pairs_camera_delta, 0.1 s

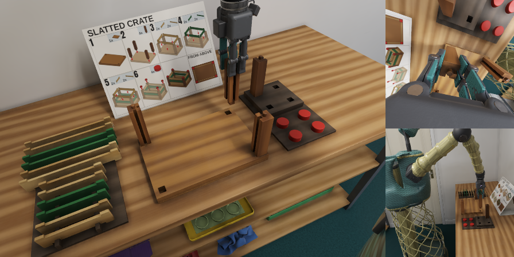R 109 -175 670, 9 70 71, 38 63 -67, 31. Base. Camera 1361, -9 -70 -71

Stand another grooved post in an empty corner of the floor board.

position x=-4 y=+12 z=+10 grip=-31 | base forward=+0 left=+0 turn_left=+0.0
